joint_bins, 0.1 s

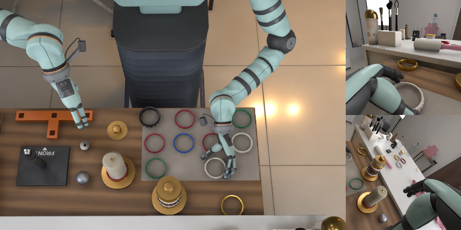R joints 82 84 -62 127 100 -76 70, 444 -207 313, 0 0 -100, 94 34 0, 81, tips 13 -10 103, 18 89 104, 3 90 105. L joints 21 35 -45 99 -3 -63 147, 526 170 15, 57 -48 -67, -69 -72 -8, 81, tips 13 8 104, 18 -87 105, 3 -87 105. Torso joints 301. Base. Camera 848 33 1283, -37 0 -93, 1 100 0

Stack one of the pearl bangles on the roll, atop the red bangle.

128 128 128 128 128 128 128 255 128 128 128 128 128 128 128 128 128 128 128 128 128 128 128 128 253 128 126 128 128 130 128 128 131 128 128 128 128 128
